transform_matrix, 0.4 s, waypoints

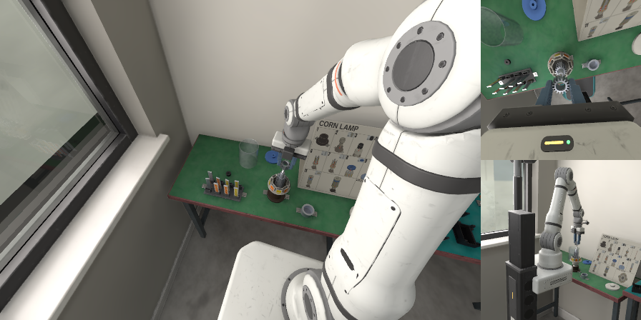R 433 145 986, 0 -1 -100, -9 -100 1, 32. Base. Camera -6 172 1547, 58 18 -80, 30 -95 0
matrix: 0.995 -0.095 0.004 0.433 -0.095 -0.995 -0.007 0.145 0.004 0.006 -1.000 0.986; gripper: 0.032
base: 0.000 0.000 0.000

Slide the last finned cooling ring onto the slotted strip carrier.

matrix: 0.996 -0.090 0.003 0.433 -0.090 -0.996 -0.002 0.145 0.004 0.002 -1.000 0.936; gripper: 0.000
base: 0.000 0.000 0.001
